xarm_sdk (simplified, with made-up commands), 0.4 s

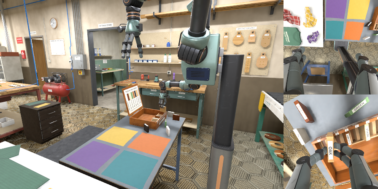R 432 -494 947, 0 1 -100, 31 95 1, 11, tips 0 -15 145, 12 13 146, -12 13 147. L 315 326 1462, 0 0 -100, 0 -100 0, 126, tips 0 75 145, 12 -74 147, -12 -74 147. Base. Camera -45 986 1458, 42 -87 -24, -90 -44 0
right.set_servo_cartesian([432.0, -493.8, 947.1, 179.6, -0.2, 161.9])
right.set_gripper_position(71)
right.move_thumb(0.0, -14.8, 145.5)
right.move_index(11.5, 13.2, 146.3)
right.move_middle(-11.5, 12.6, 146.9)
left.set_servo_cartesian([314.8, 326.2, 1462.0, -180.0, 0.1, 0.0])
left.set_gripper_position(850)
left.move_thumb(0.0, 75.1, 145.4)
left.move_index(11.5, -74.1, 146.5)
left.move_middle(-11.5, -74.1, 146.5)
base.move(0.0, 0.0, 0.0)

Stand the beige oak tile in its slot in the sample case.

right.set_servo_cartesian([457.2, -499.0, 944.8, 179.7, -0.1, 177.2])
right.set_gripper_position(0)
right.move_thumb(0.0, 1.7, 138.2)
right.move_index(11.5, 1.8, 141.9)
right.move_middle(-11.5, -0.9, 141.2)
left.set_servo_cartesian([314.7, 326.4, 1462.0, -180.0, 0.1, 0.0])
base.move(-0.1, 0.0, 0.0)
